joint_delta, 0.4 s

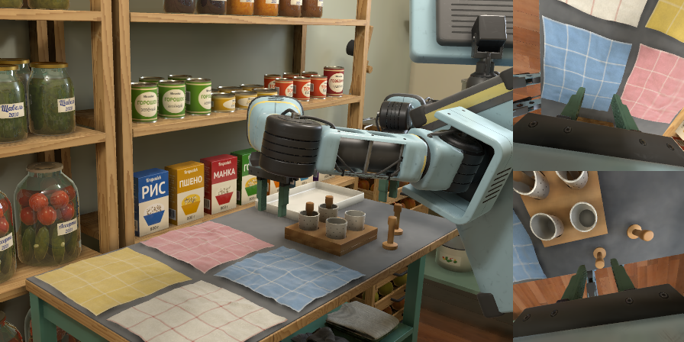R joints 114 17 -82 123 90 -98 105, 338 -17 140, 1 1 -100, 2 -100 -1, 44. L joints 136 66 -105 118 -83 88 -38, 443 324 156, 1 0 -100, 100 1 1, 49. Torso joints 392. Base. Camera -388 1320 575, 64 -73 -25, -74 -67 3

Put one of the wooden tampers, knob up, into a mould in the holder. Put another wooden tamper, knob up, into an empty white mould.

R472499472532467517531501 L499500499500499499500500 T501 B500500500
